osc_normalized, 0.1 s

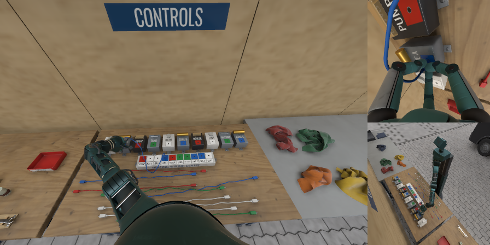R 626 321 82, 48 8 -87, -57 78 -25, 2, tips 0 -13 151, 0 0 145, -12 7 152. Base. Camera 103 -17 772, 69 -11 -71, -16 -99 0

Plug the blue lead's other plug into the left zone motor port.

[-0.001, 0.000, 0.020, 0.002, -0.005, -0.002, 0.69, 0.000, 0.000, 0.000, 0.000, 0.000, 0.000, 0.000, 0.000, 0.000, 0.000, 0.000, 0.000]
